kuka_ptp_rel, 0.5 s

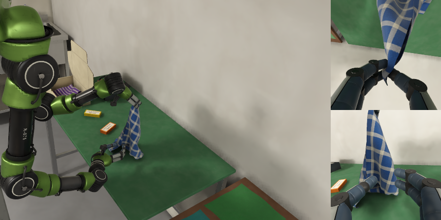R joints -9 -21 84 109 -57 -33, 453 -45 152, 93 36 0, 36 -93 0, 30, tips 0 -24 145, 12 23 146, -12 23 146. L joints -36 14 107 -55 -105 -60, 586 22 323, 67 -5 -74, 0 100 -7, 0, tips 0 3 145, 12 -3 147, -12 -3 147. Torso joints 813. Base. Camera -82 -1055 1071, 53 67 -52, 81 -57 9

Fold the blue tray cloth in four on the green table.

R: PTP_REL {A1 1.36, A2 -1.65, A3 1.67, A4 1.14, A5 1.56, A6 -0.50}
R: GRIP(30.5)
L: PTP_REL {A1 -3.95, A2 2.42, A3 -3.69, A4 0.68, A5 -0.46, A6 6.39}
